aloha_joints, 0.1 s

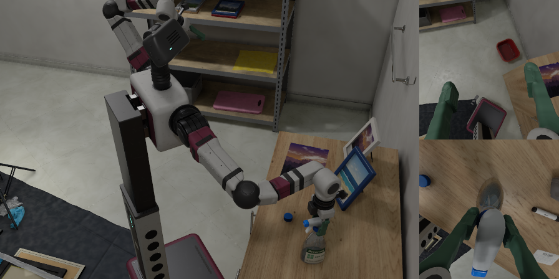R joints 6 75 88 75 -96 -167, 350 -579 1043, -1 0 -100, -24 -97 0, 32. L joints 42 131 128 -65 81 87, 300 295 1359, 57 22 -79, 65 -71 27, 100. Torso joints 872. Camera -368 -1284 2242, 32 69 -65, 89 -45 -3
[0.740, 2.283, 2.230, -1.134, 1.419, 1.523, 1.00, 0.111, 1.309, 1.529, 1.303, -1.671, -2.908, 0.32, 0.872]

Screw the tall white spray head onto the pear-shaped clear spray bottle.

[0.740, 2.279, 2.229, -1.136, 1.421, 1.523, 1.00, 0.113, 1.303, 1.527, 1.295, -1.672, -2.909, 0.00, 0.872]
